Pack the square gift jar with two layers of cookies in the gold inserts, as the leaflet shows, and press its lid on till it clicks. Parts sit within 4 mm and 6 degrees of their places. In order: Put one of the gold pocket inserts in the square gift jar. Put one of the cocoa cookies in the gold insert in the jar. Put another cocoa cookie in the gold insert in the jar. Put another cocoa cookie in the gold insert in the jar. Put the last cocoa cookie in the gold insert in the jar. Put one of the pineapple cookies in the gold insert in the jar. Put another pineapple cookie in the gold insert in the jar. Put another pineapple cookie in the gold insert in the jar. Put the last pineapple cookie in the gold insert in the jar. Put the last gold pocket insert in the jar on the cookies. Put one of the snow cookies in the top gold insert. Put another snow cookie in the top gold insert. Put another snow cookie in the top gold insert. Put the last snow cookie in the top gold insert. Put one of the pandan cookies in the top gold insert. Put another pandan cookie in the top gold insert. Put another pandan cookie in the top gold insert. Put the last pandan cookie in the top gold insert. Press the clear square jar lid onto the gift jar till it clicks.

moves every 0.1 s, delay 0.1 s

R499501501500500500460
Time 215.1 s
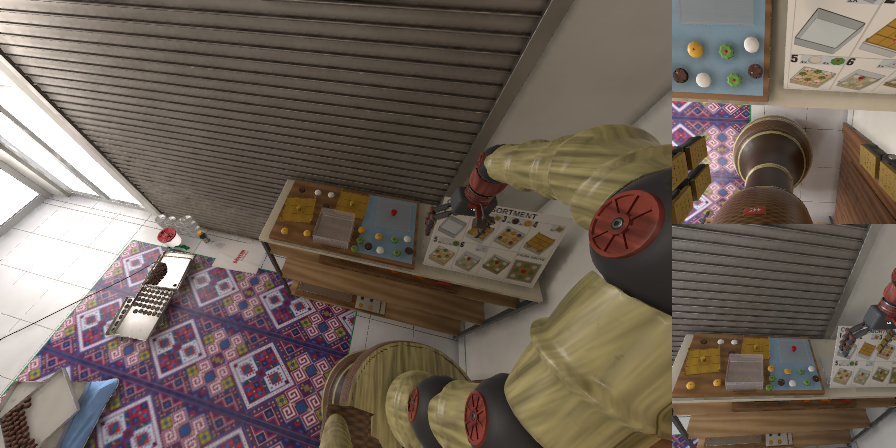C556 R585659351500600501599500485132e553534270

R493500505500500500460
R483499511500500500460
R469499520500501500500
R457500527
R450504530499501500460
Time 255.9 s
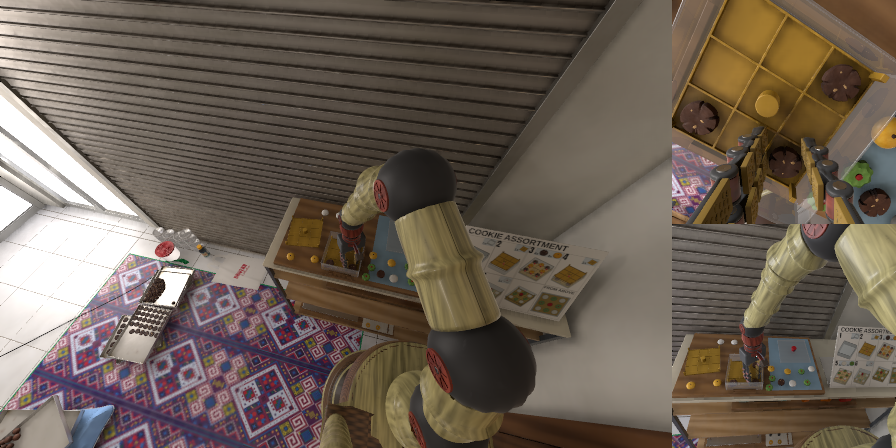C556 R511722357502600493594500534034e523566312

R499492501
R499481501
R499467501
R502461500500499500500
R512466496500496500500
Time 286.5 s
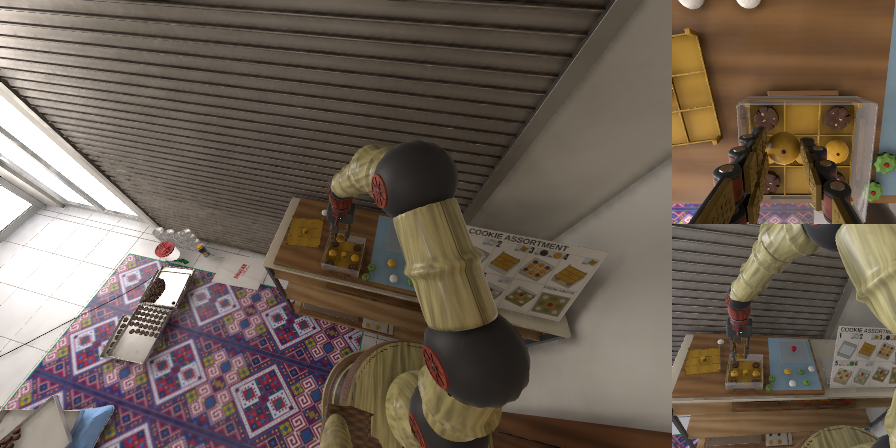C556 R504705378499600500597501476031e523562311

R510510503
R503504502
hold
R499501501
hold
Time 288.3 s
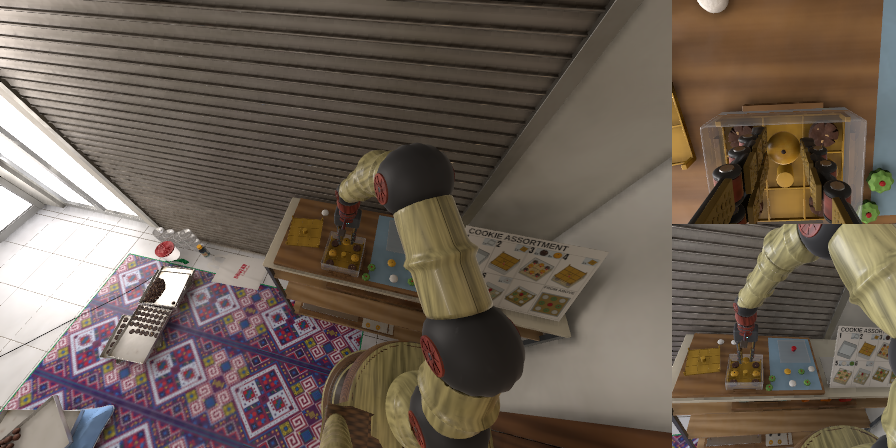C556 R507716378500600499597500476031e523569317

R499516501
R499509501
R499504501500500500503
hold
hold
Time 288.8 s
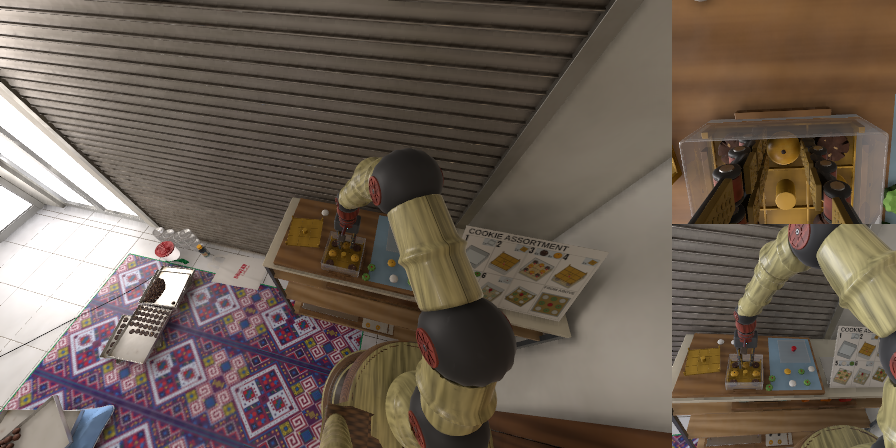C556 R507722378500600500597500476031e522572319

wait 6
R499501501
hold
hold
R499491501
R499480501
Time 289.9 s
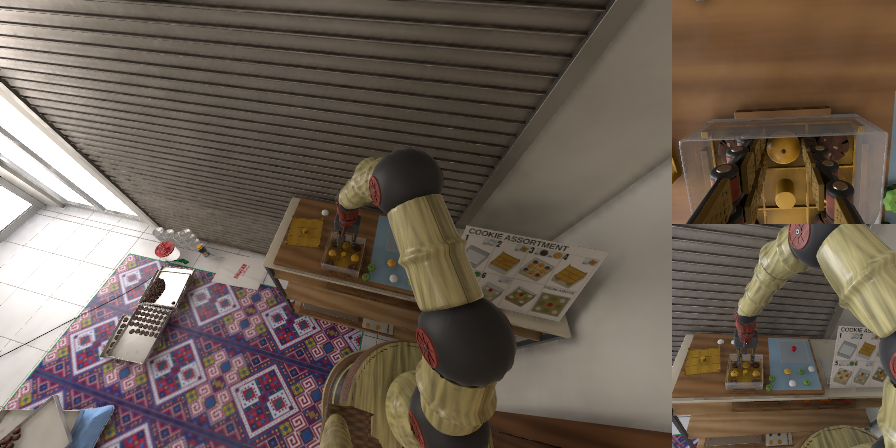C556 R507721378500600499597500476035e522571318

R500468502
R503464499
R515468495
R530479488500500500504
R543492483
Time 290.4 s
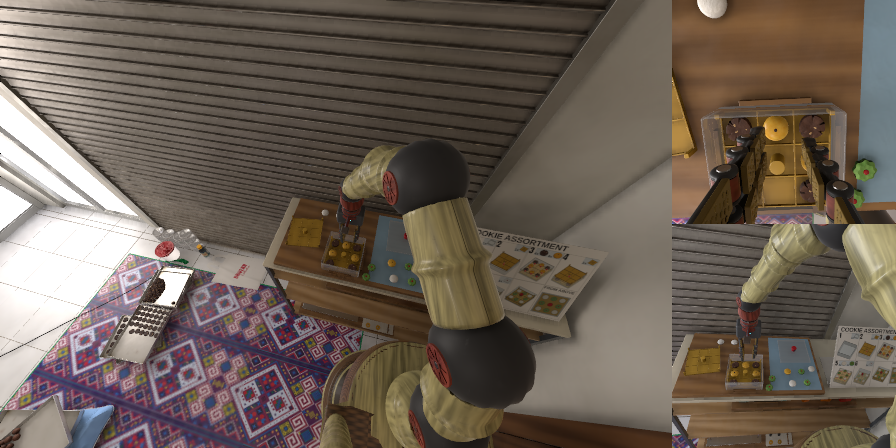C556 R514705376499600501597501476035e528560310

R548499481
R549503480
R549505480
R547508480
R544512481
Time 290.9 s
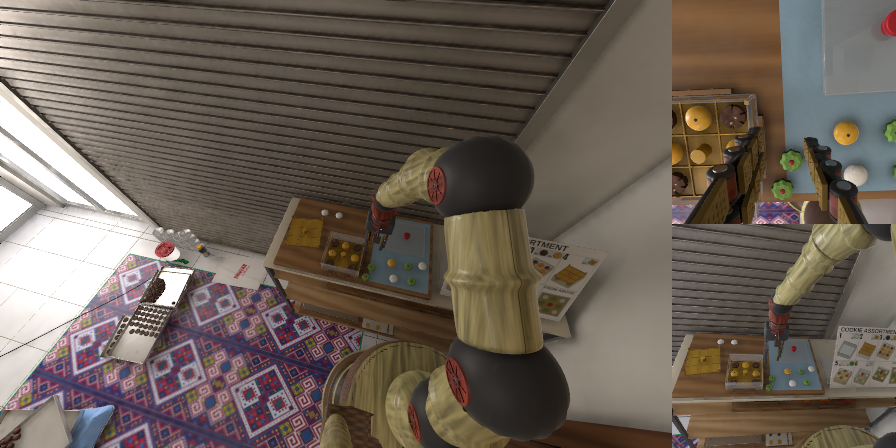C556 R538706365499600501597501476039e540555304

R539519484
R532525487
R521527492
R510525496
R503516499
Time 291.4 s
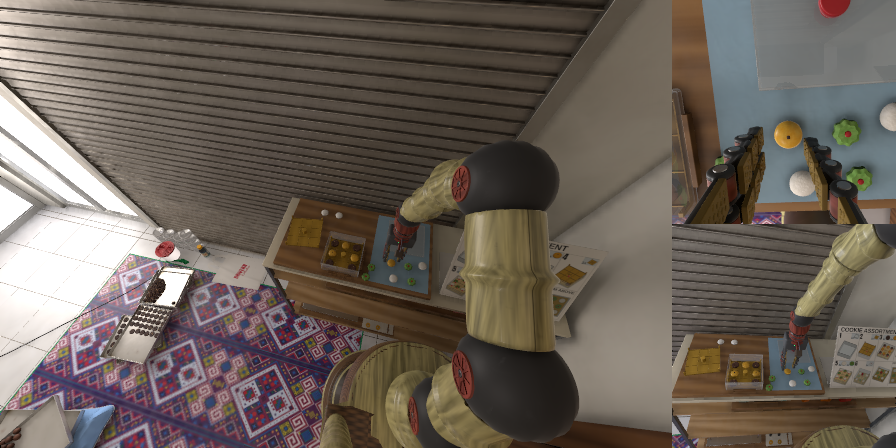C556 R552716359499600500597501476039e547558306

hold
hold
hold
R499507502
R499512503
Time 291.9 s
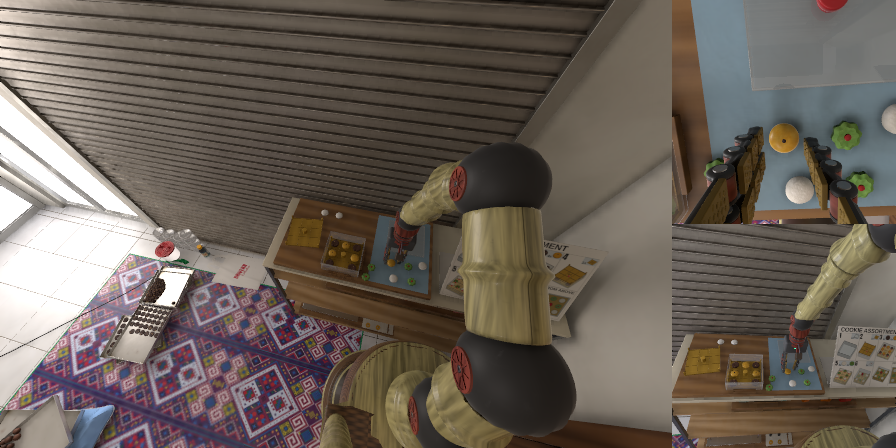C556 R553719359500600501597500476039e548561308

R500515502499500500500
R500512503
R499509502
R498505501
hold
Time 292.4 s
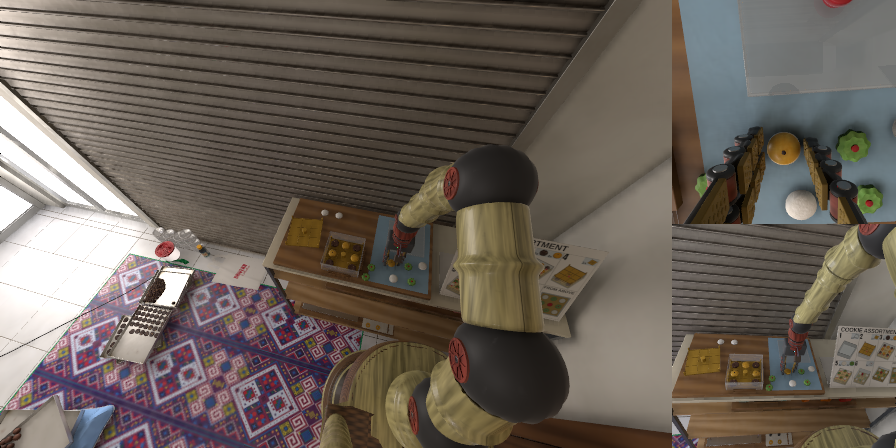C556 R553724359500600500597500476039e548564312

R499501501
R499501501500500500491
hold
hold
hold
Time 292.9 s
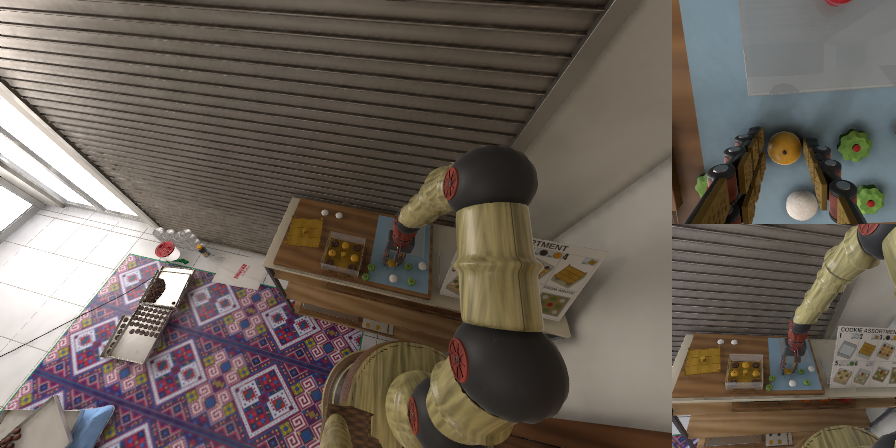C556 R553724359499600500597500476033e548564312

hold
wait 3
R499491501
R498480501
R490466501
R479461500
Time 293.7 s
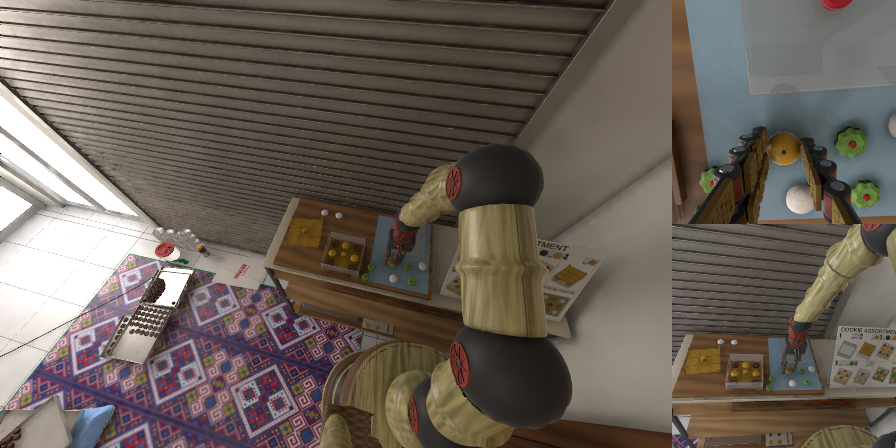C556 R553718359499600500597501476031e547559306

R465464500
R454475499
R447487498
R444494498
R443499498499500500500
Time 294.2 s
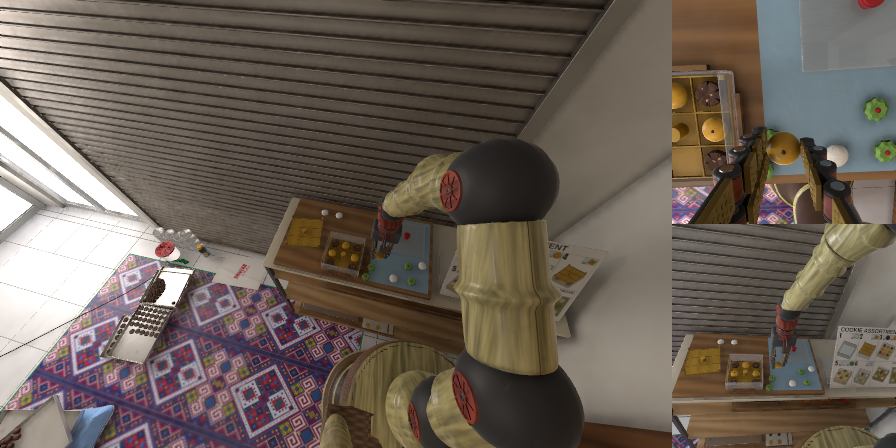C556 R533704358500600500597500476031e536552299

R443501497
R445503497
R450505498
R461509499
R473512500
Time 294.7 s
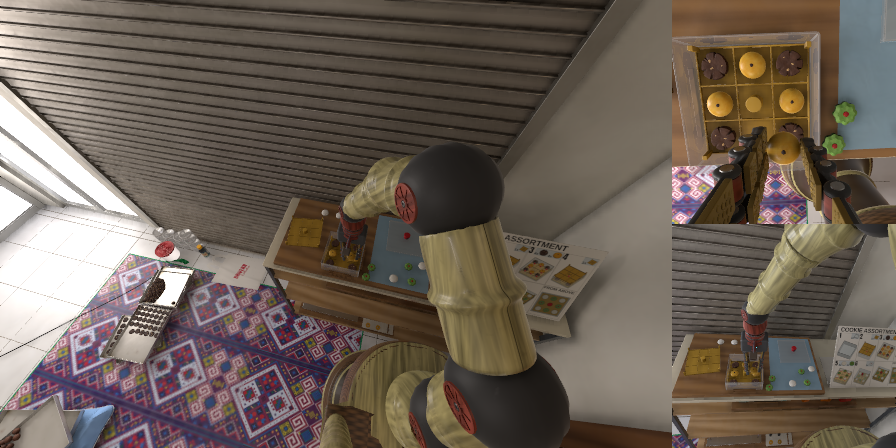C556 R508704356501600500597499476031e525553299

R486510501
R495505501
hold
hold
R499508501
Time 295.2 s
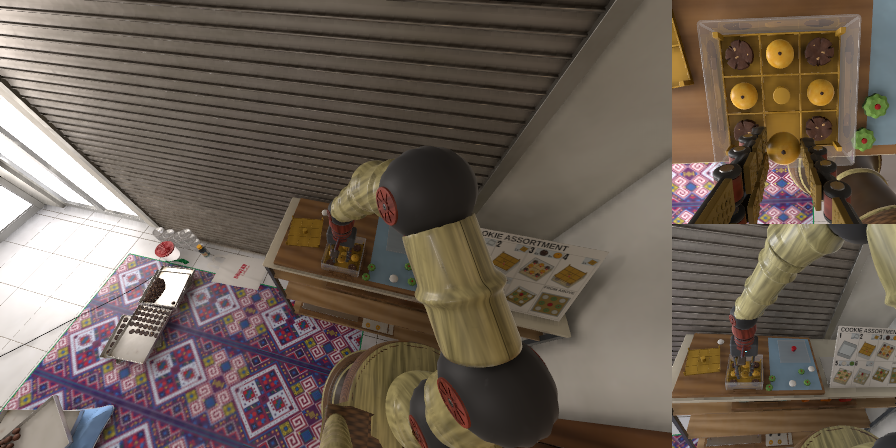C556 R502707356500600500597500476031e521556300

R499517500
R499526500
R499530501
R499527501
R499521501
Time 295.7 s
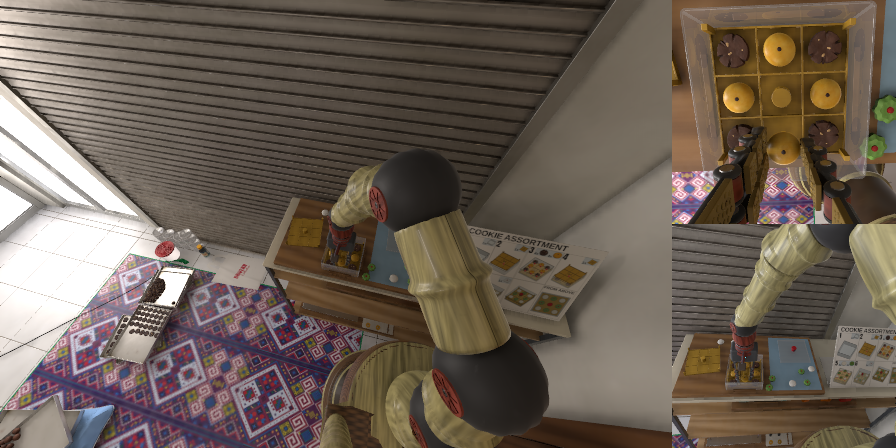C556 R502717355500600499597500476031e519563307

R499512501
R499506501501500500503
hold
hold
hold
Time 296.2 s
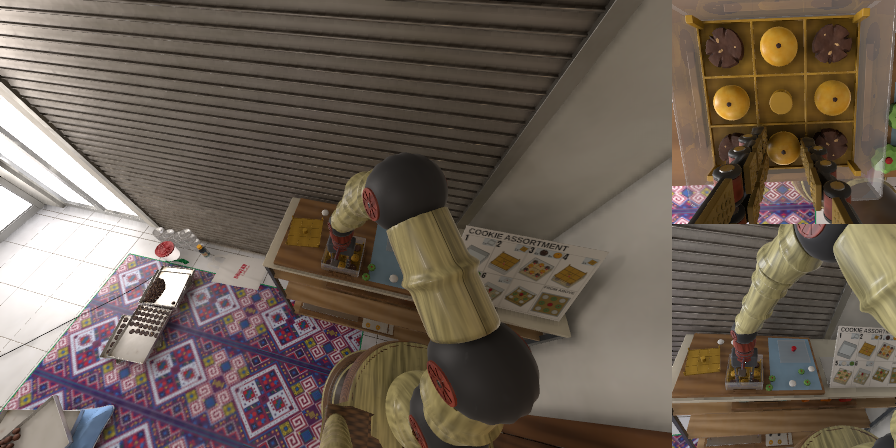C556 R502721355500600500597500476031e518564308

hold
hold
hold
R499490501
R499478501
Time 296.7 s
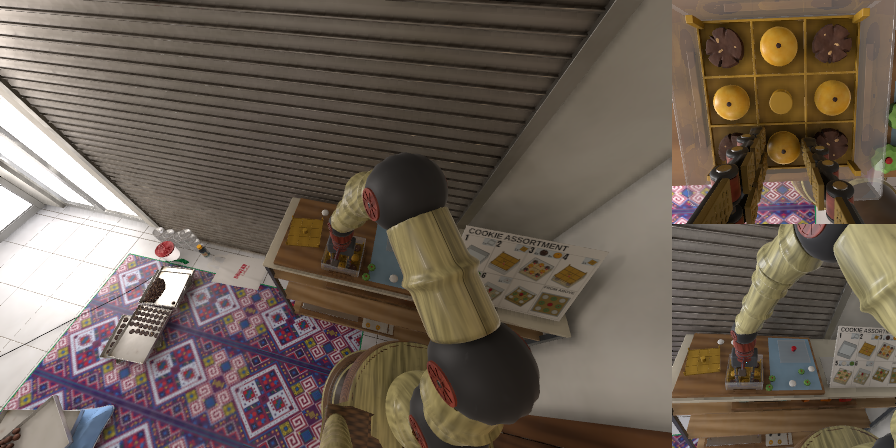C556 R502721355500600500597500476035e519563307

R497465503
R494463506
R483470520499499500500
R471483533499498500500
R462495542499496500500
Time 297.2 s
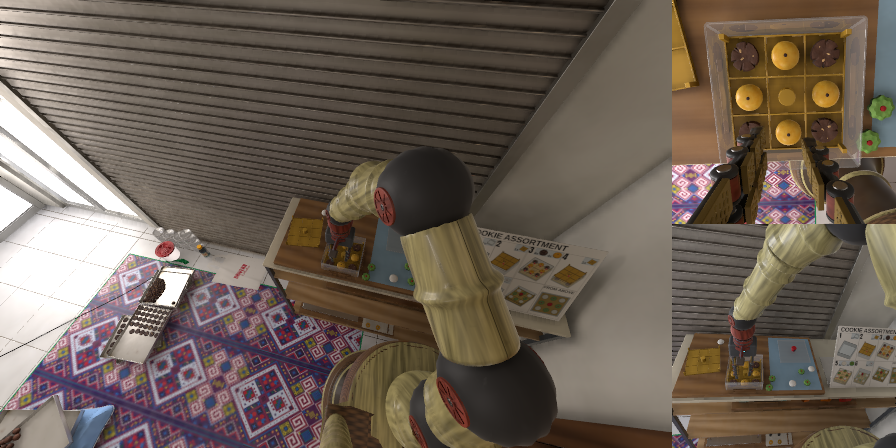C555 R497705360499600500597501477035e519557303

R459500545499495500500
R458502545500495500500
R458503545501495500500
R459506543501495500500
R461510541501495501500
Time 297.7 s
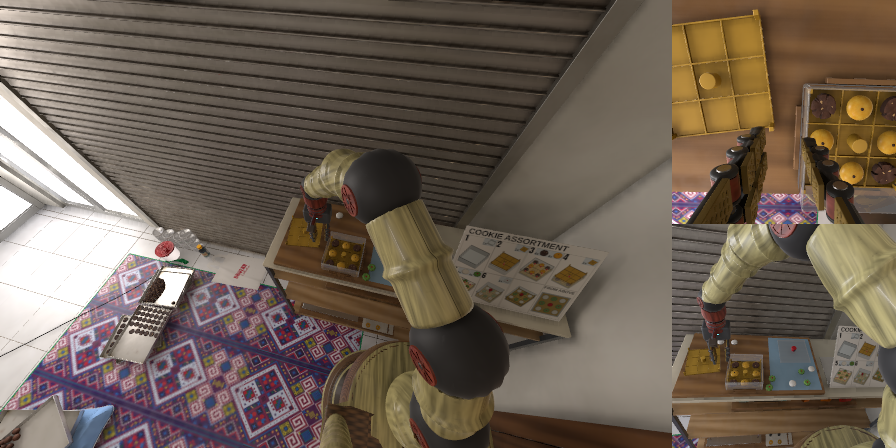C556 R477705381500600499599499485035e508570315

R466517538501496501500
R471523533
R479526523
R488526513
R495517506
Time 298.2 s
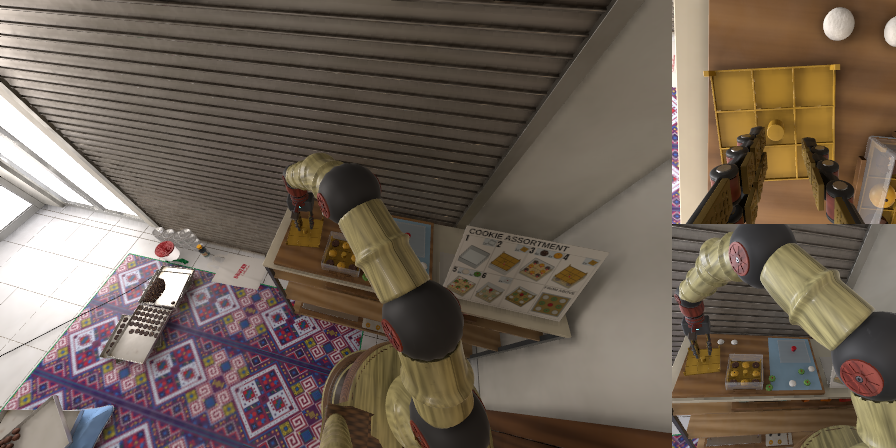C556 R464713395500600499599499490035e501584323

hold
Re504490501
R499502501500499500500
hold
hold
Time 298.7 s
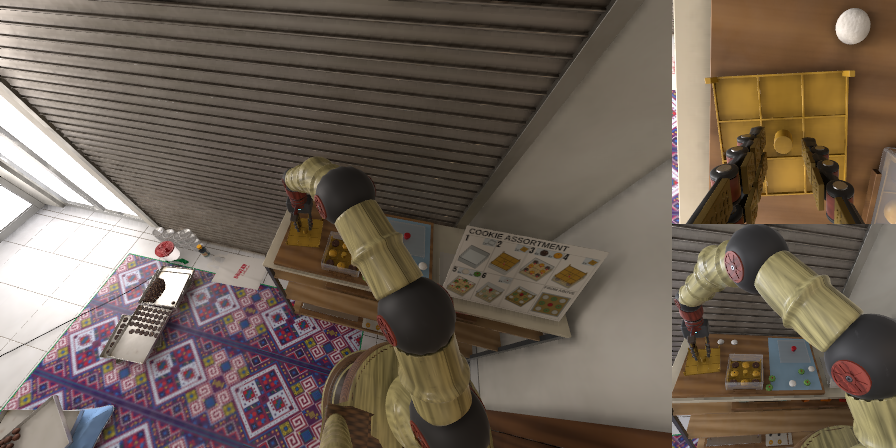C556 R462717397500600500600500490035e499587325

R499506501
R499512501
R499516501
R499515502
R499511501
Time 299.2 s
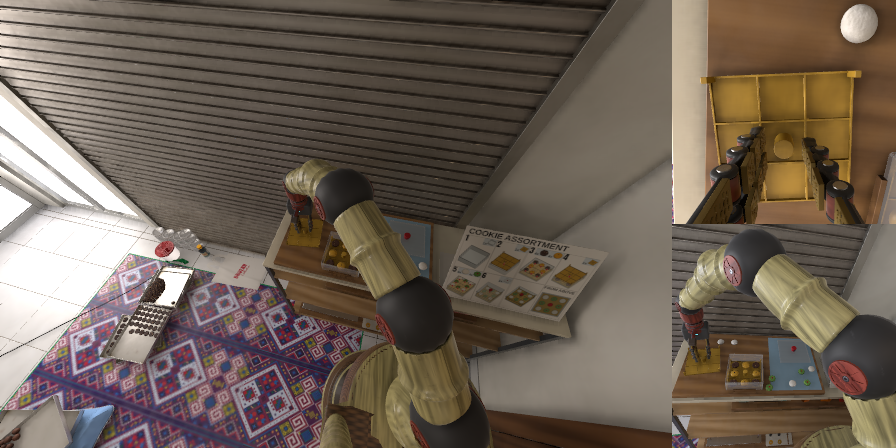C556 R462721397500600500600500491035e499590326

R499506501
hold
hold
R499502502500501500475
hold
hold
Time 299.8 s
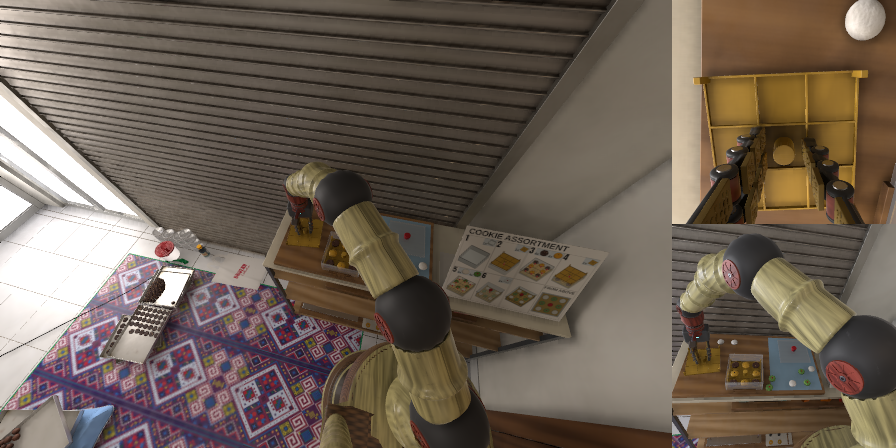C556 R462723397500600500600500490035e499590327

hold
R499501501
R499501501
hold
hold
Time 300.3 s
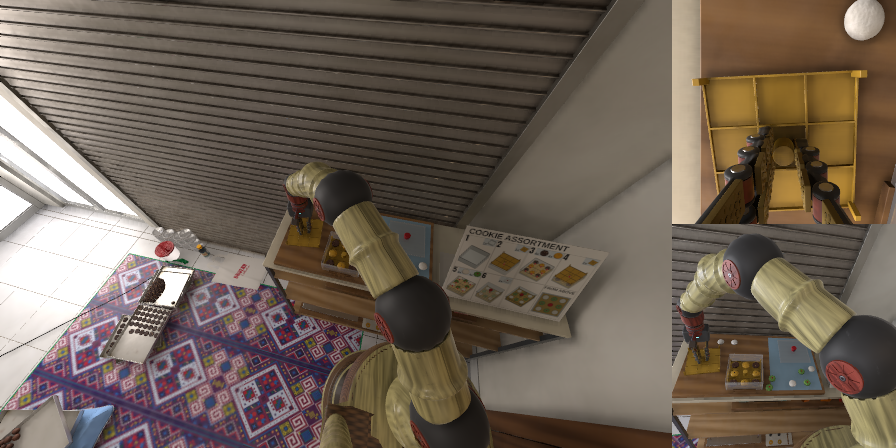C556 R462723397500600500599500490019e499590327

hold
hold
R499492501
R499481501
R499467502
R501462500
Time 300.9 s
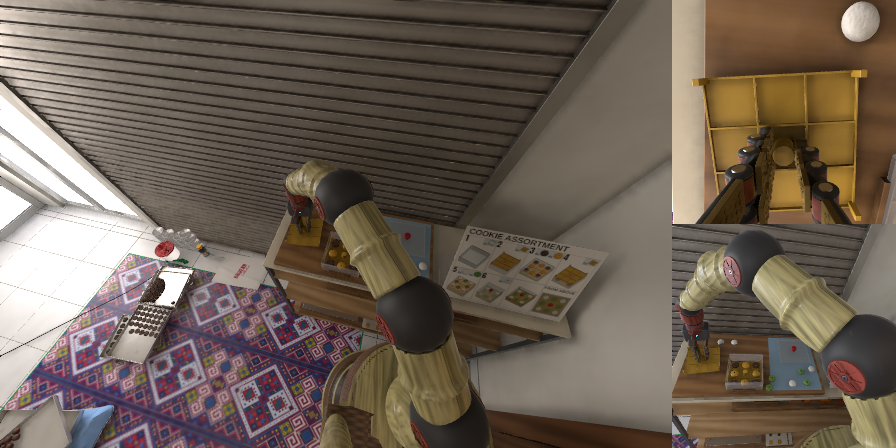C556 R462719397500600501599500490018e499588325

R507464496
R517473489
R529485480498502499500
R538492474497504498500
R542499470496505498500
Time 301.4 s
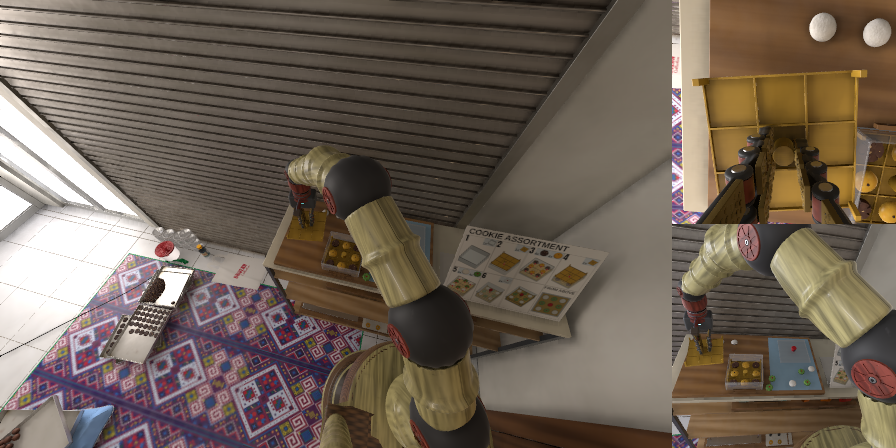C556 R471703391500600500599500488018e507572317

R543501470496505498500
R542501470496505497500
R542501470497505497500
R541502470497505497500
R539503472497505498500
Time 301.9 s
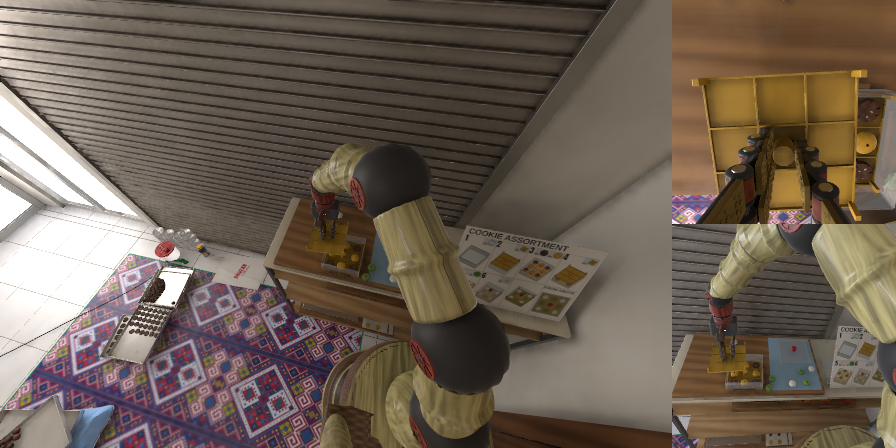C556 R491703376502600495598497480018e515563312

R530505479
R520506487
R509505494
hold
hold
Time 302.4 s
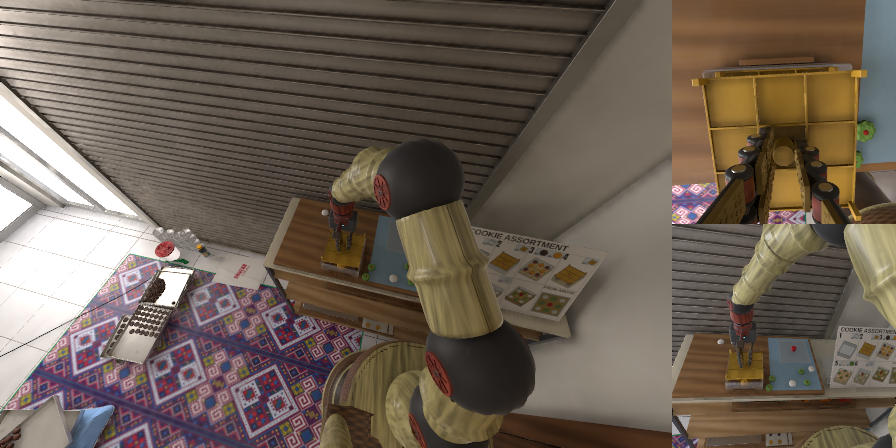C556 R505704366504600493597495476018e522559308

hold
R499505502500501499500
R499508502
R499509501500501499500
R499507502
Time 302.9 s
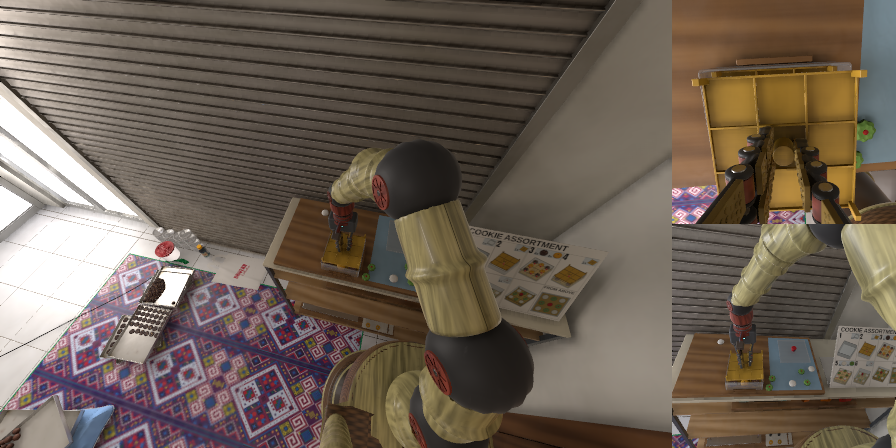C556 R505706366505600493597494475018e521561309

R498505504
R497503505
R497503504502500501500
R499506502504500502500
R500507500505500503500
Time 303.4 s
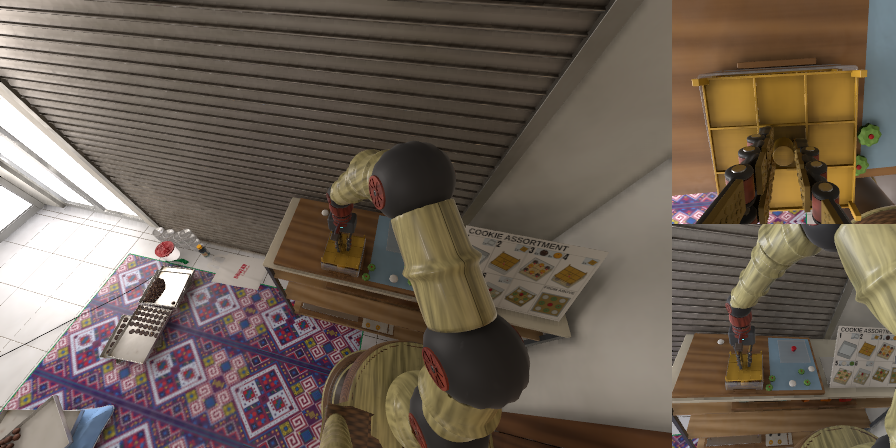C556 R504708367504600494597495475018e521561309

R500508500505500503500
R500510500
R500513500
R499513500
R499512500500500500500
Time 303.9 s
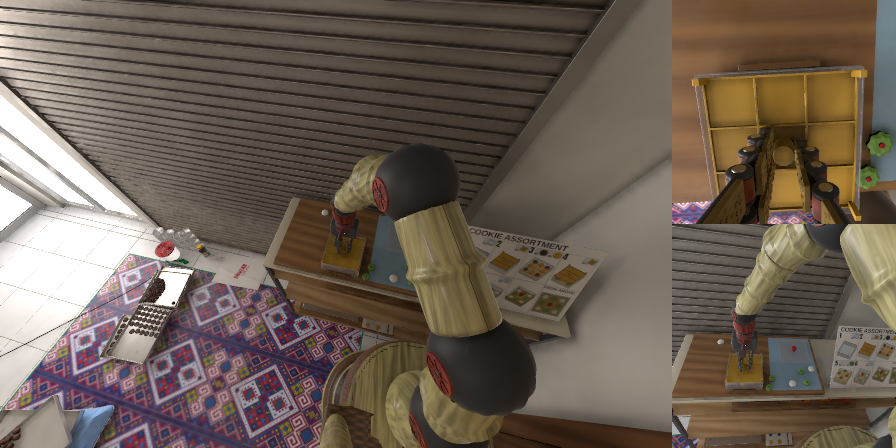C556 R504712367501600500597499474018e521562309

R499509500
R499506501
hold
hold
R500502501500500500512
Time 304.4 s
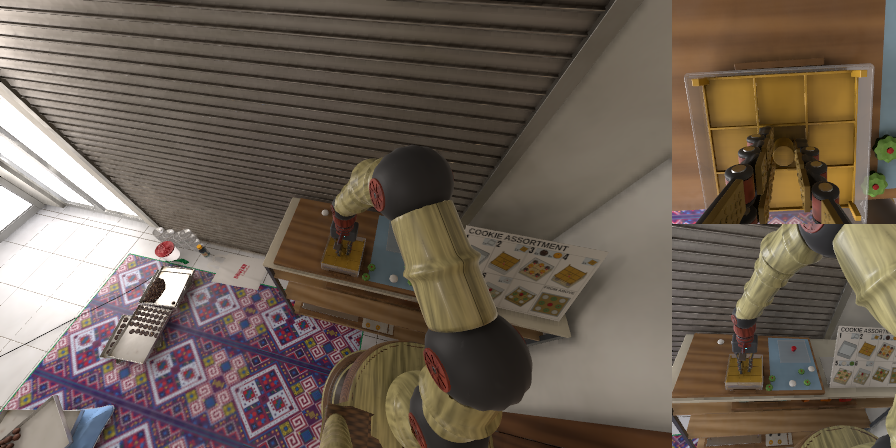C556 R504716367500600500597500474018e521564311

hold
hold
hold
hold
hold
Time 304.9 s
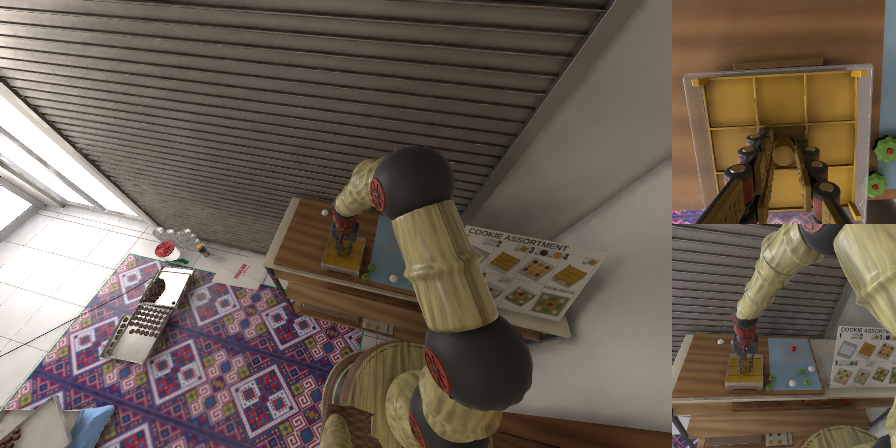C556 R505716367500600500597500474024e521564311

hold
hold
hold
hold
R499492501
R498481503
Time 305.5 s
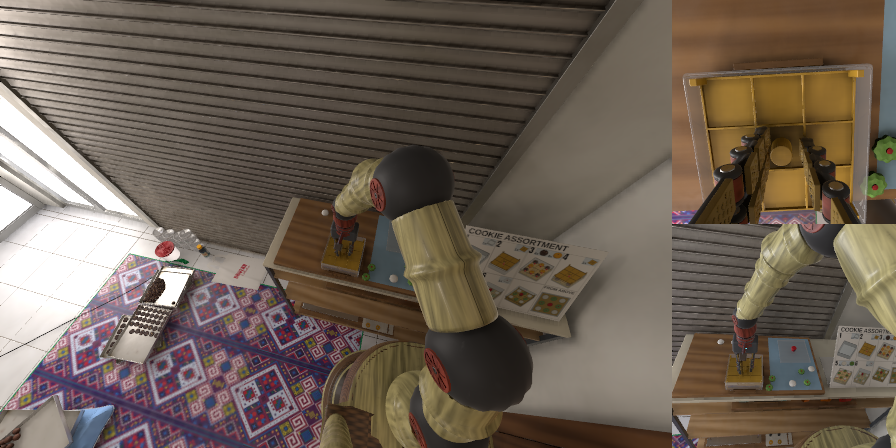C556 R505716367500600500597500474030e521564311

R496474510
R494476517499501499500
R492483527499506499500
R490493533500512500509
R490500534500517500500
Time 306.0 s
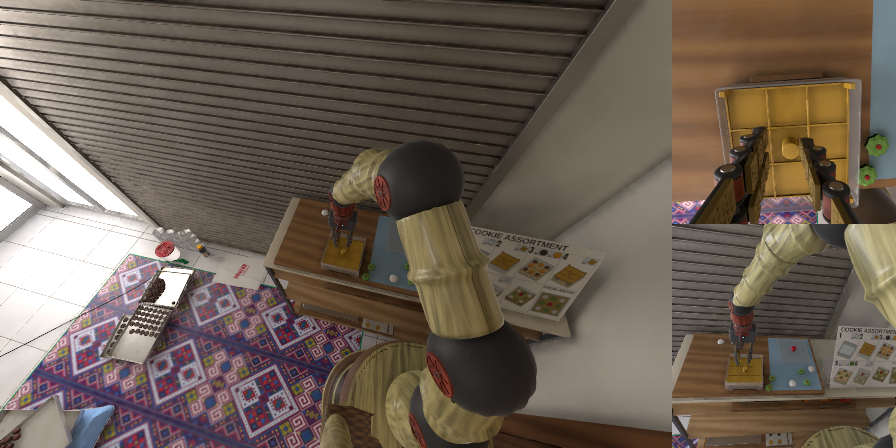C556 R502704374501600500595499469030e521561311

R490501534500519500500
R490501534500519500500
R489501534501519500500
R489502534501519500500
R489502534501520500500
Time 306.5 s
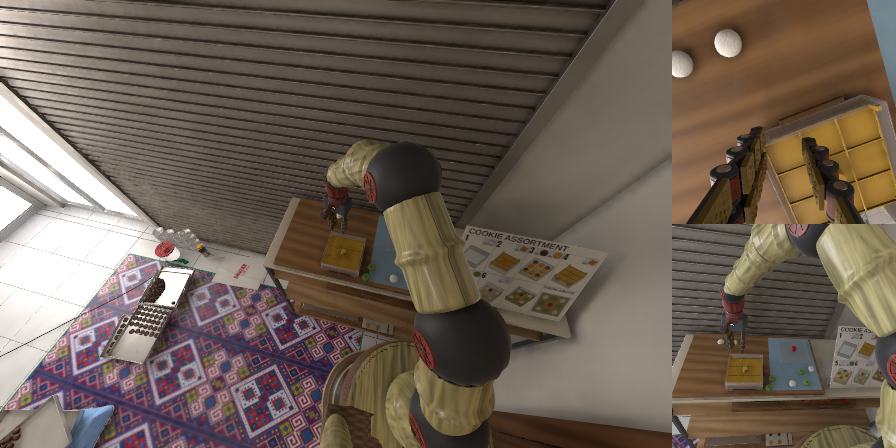C556 R497704391501600500580499440039e519569319

R490503534500520500500
R490503534501519500500
R490505534501519500500
R490506533501519500500
R490508533500519501500
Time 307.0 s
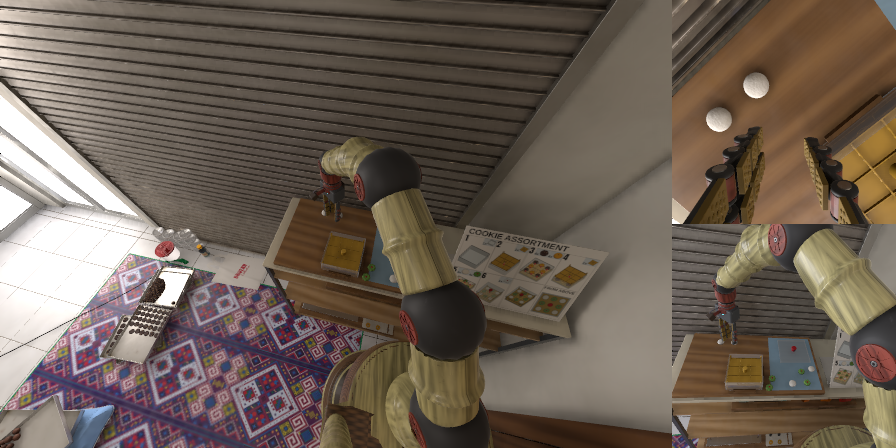C556 R493705407501600499555499416039e516580328

R489511533501518501500
R490517533501513500500
R490523531501507500500
R492526523501503500500
R496525513
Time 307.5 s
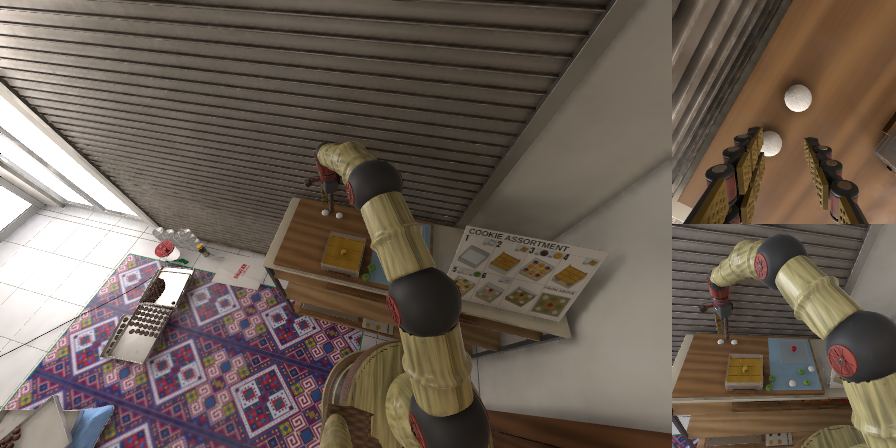C556 R488711421500600499535499406039e514594336

R498516505
R499507502
hold
hold
R499507501
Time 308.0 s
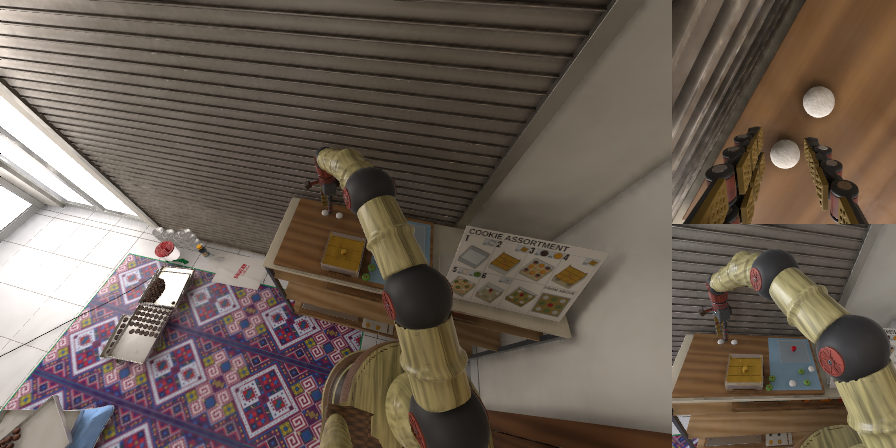C556 R487718424500600500534500406039e513600339

R499512502
R499516502
R499514502
R499510501
R499505502
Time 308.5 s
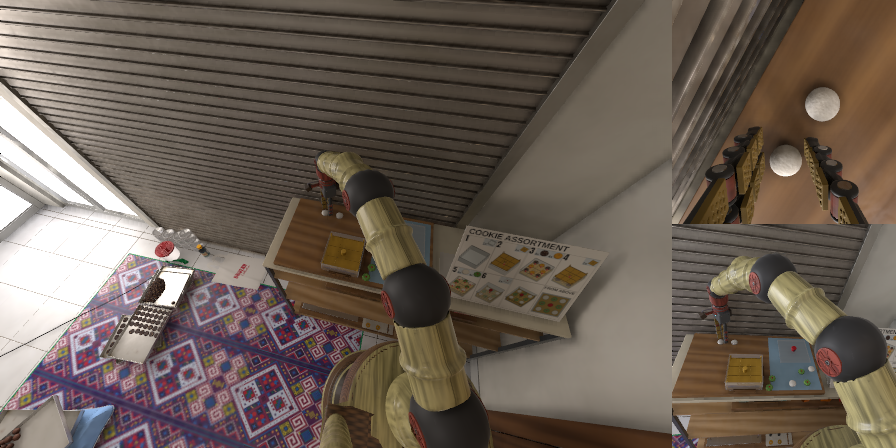C556 R487723424500600500534500406039e513603340

R499502502
hold
R499502501499500500486
hold
hold
hold
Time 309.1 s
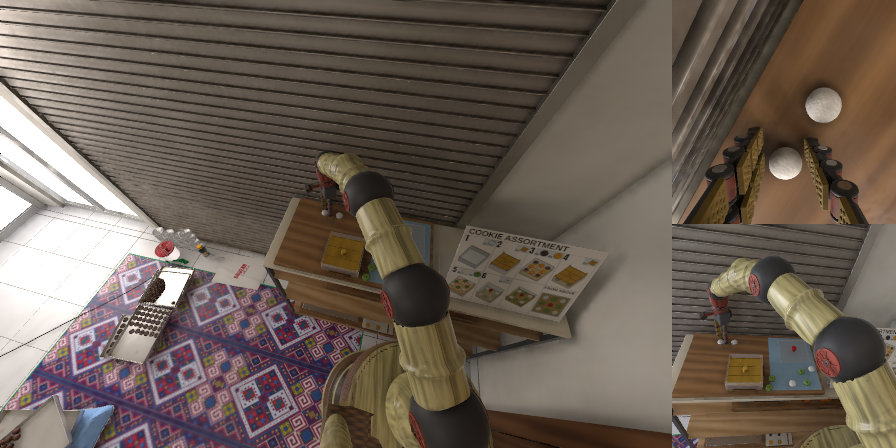C556 R487723424500600500534500406039e513604340

hold
hold
hold
hold
hold
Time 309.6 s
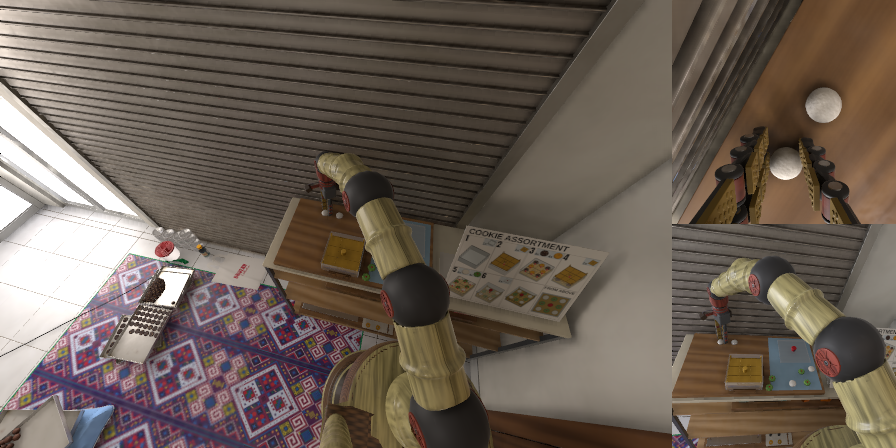C556 R487723424500600500534500406029e513604340

hold
R499491501
R499480500
R500465492
R502461479
R503465465
R504476453499500501500
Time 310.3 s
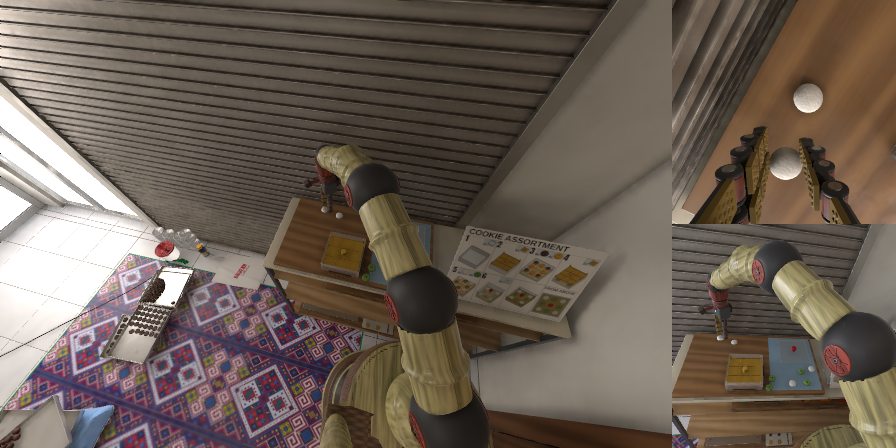C556 R488711420499600500534500406029e514592335

R504488446
R505494445498500502500
R505499445
R506501445498500502500
R505501444498500502500
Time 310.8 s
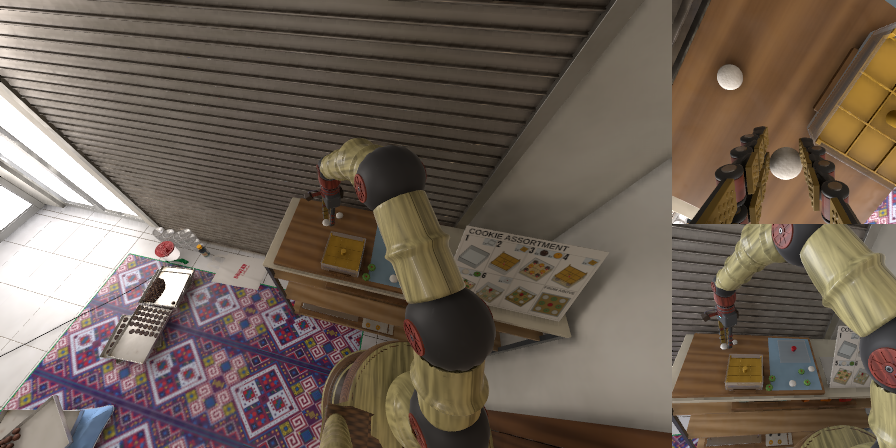C556 R491704392497600500534501406029e517568317

R505501444498500502500
R505502447498500501500
R505505452498500501500
R503508463498500501500
R502511475
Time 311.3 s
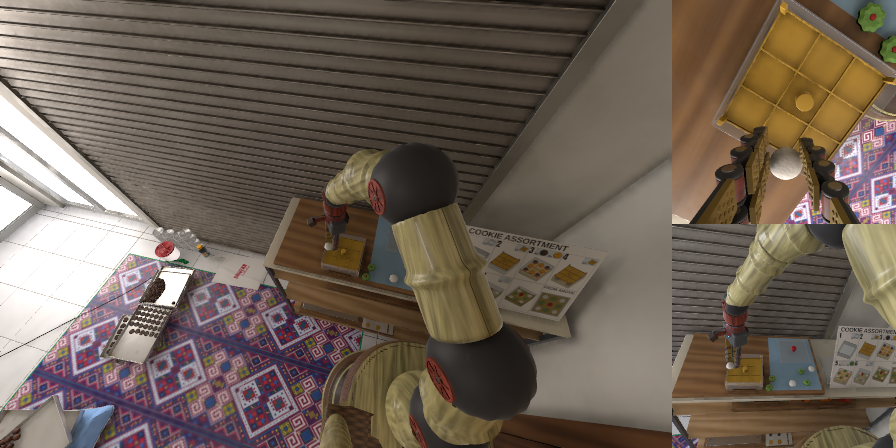C556 R494705365494600499534501406029e520558304

R501509489
hold
hold
hold
R498509501
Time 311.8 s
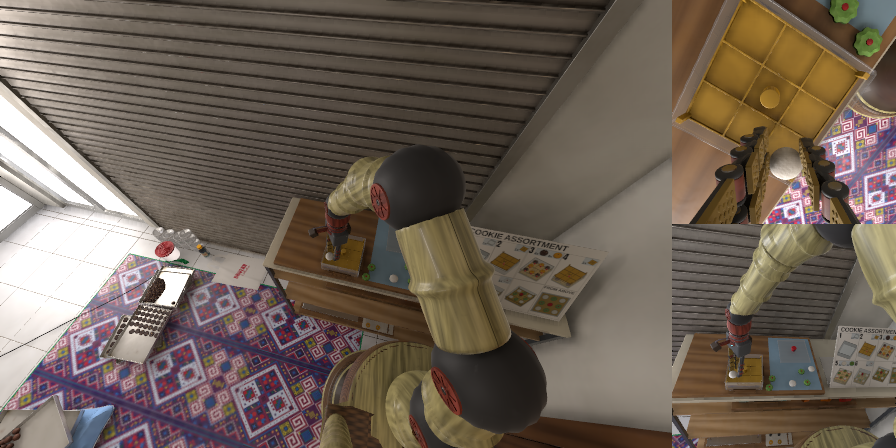C556 R495707360493600498534500406029e520558304

R497517501
R498522501
R499519502
R499513502
R499507501500499500510
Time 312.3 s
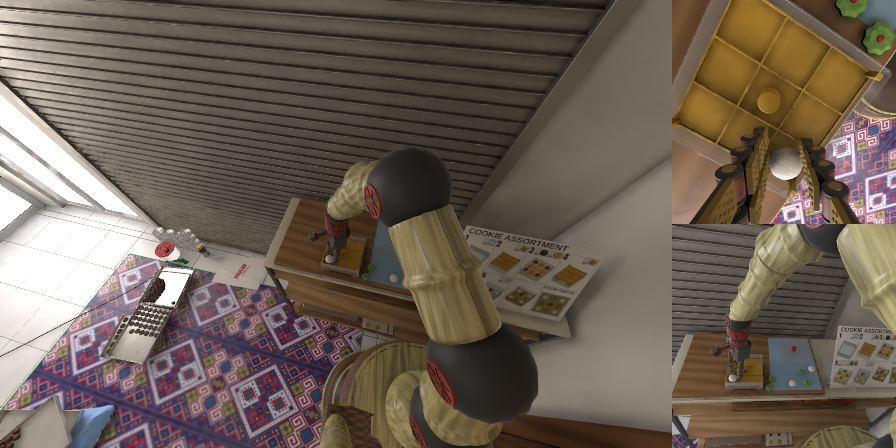C556 R494715360493600497534500406029e518563308

R499502501500499500505
hold
hold
hold
hold
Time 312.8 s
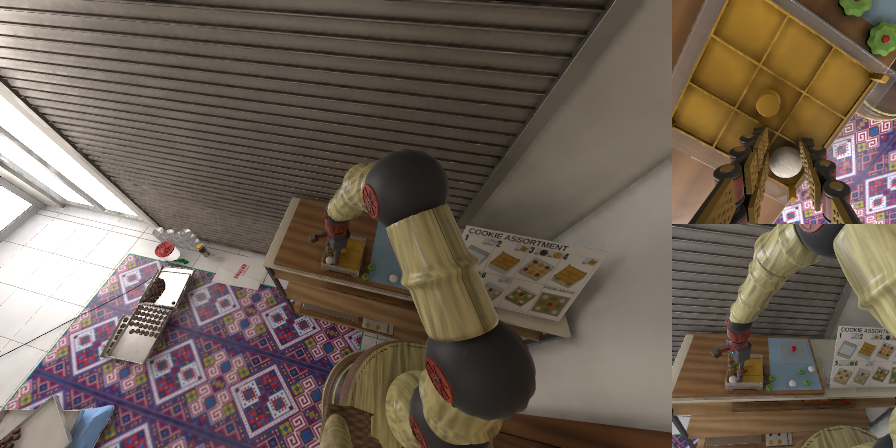C556 R494715360493600498534500406036e518563308

hold
hold
R499492501
R499482503
R499474511
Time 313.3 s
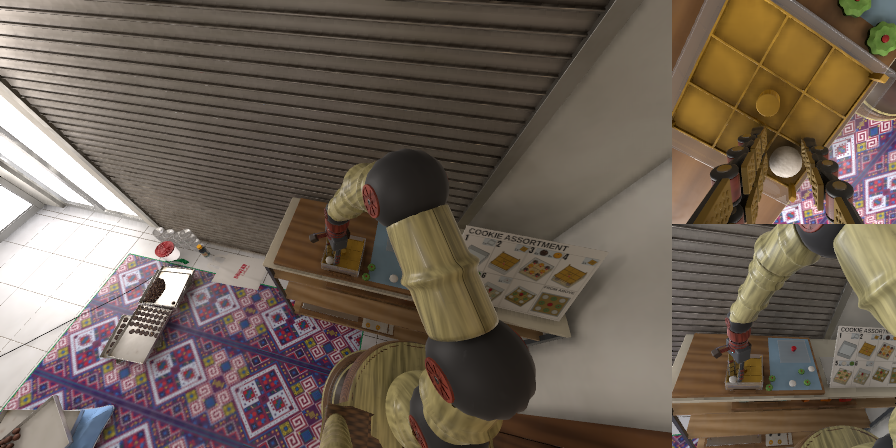C556 R494713360493600498534500406034e519561306

R500476520
R500484537500496499500
R502494550500491498505
R502500557501487498500
R502502557501486498500
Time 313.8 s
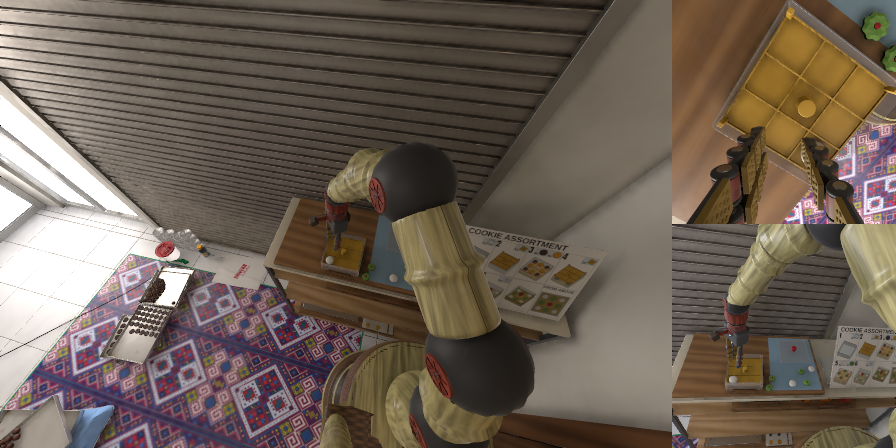C556 R495704376495600497542500409034e520564313

R502503556502487498500
R502505555502487498500
R501508553502487498500
R501512550502488498500
R501519545502492498500
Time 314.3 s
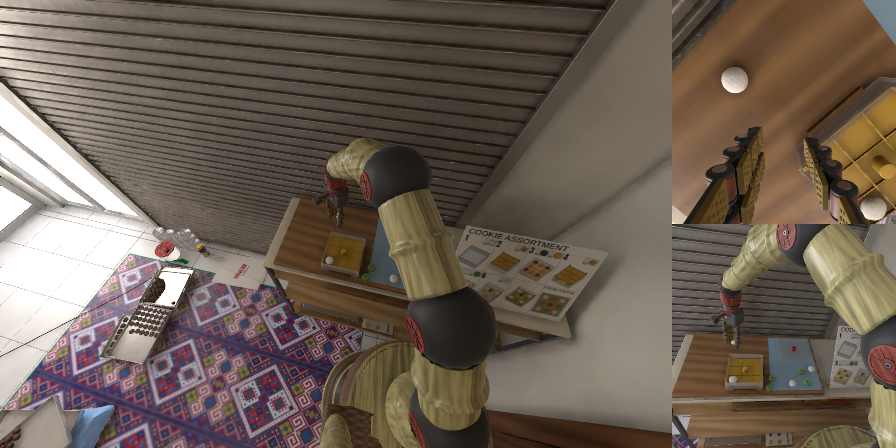C556 R496706400498600498560500420039e519575324

R501525538502495499500
R500528525
R500524514
R499516505
hold
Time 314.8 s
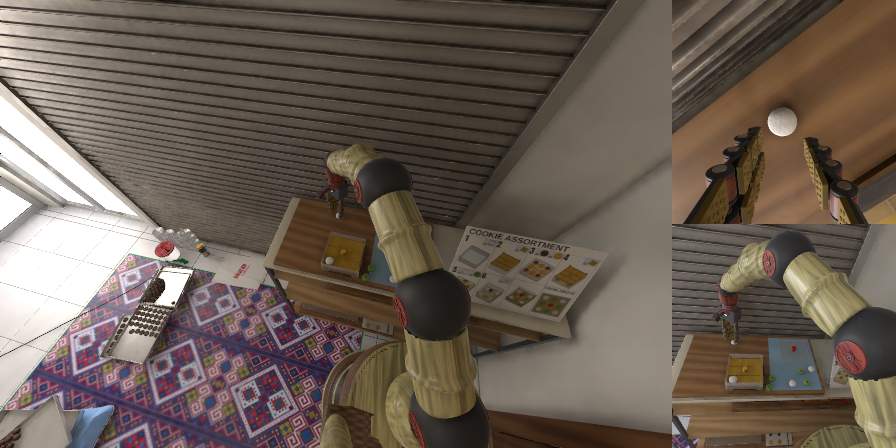C556 R497716416500600499567499426039e518590334

hold
hold
R499507501
R499513501
R499516501
